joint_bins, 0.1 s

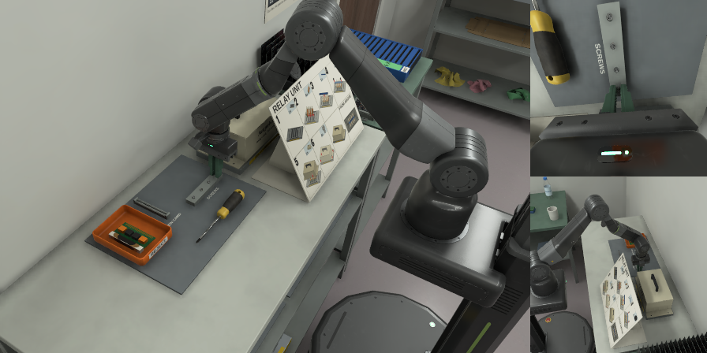R joints -13 62 69 5 48 -79, 651 87 33, 0 7 -100, 100 -2 0, 8. Torso joints 527. Base. Camera 74 901 934, 34 -66 -68, -87 -50 5

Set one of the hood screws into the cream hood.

128 128 128 128 128 128 0 128 128 128 128
